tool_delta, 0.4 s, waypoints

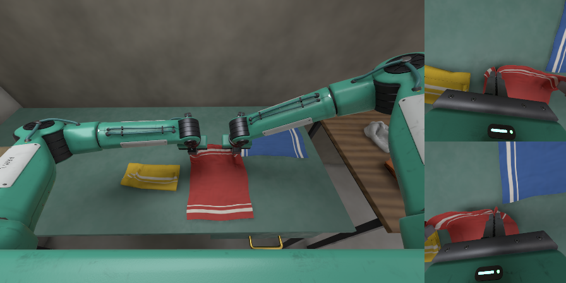R 93 595 455, 0 93 36, 100 0 0, 2. L -75 597 452, 0 94 35, 100 0 -1, 2. Base. Head 0 50. Camera 1505, 0 77 64, 100 0 0

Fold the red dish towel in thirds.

R466500508500521500499 L465500508500521501498 B500500500 E500500
